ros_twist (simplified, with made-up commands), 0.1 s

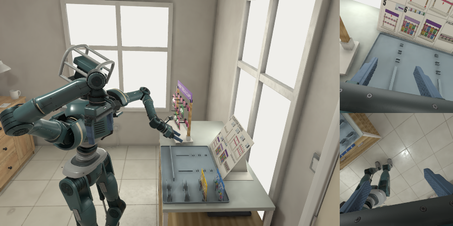R 333 -337 509, 1 0 -100, 0 -100 0, 110. L 437 398 144, 73 37 -57, 46 -89 0, 76. Base. Camera 815 -1016 933, -28 88 -38, 95 32 3

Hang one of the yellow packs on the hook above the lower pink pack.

right_twist: {linear: {x: 0.000, y: 0.000, z: 0.000}, angular: {x: 0.00, y: 0.00, z: 0.00}}
right_gripper: {position: 0.110}
left_twist: {linear: {x: 0.122, y: -0.204, z: -0.014}, angular: {x: 0.04, y: -0.02, z: -0.08}}
left_gripper: {position: 0.076}
cmd_vel: {linear: {x: 0.000, y: 0.000}, angular: {z: 0.00}}
